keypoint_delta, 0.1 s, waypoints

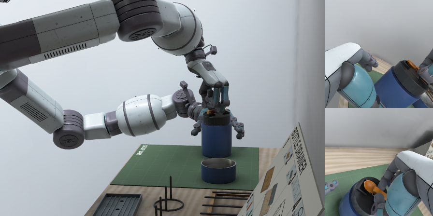R 151 366 1633, -3 100 -2, 50 0 -86, 1, tips 26 42 133, 27 72 135, 9 56 79. L 168 443 1701, -9 33 -94, -99 2 10, 119, tips 22 14 152, 30 -130 153, 6 -130 155. Base. Camera 505, 0 21 98, 100 2 0

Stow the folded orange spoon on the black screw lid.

R500498500502500496498500503t501505498i501494497m500500500 L500499500t500500500i500501501m500500500 B500500500
